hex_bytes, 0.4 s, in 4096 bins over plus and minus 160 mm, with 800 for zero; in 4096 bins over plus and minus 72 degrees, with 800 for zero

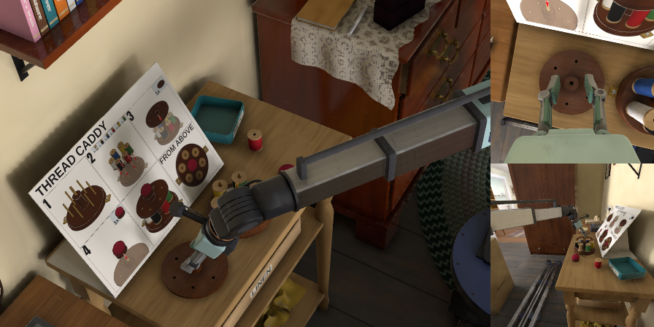R -204 1397 962, -49 85 16, 31 0 95, 44. Camera 2207, -5 75 65, 100 7 0

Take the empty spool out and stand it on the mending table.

7DAB055817D37F283D988
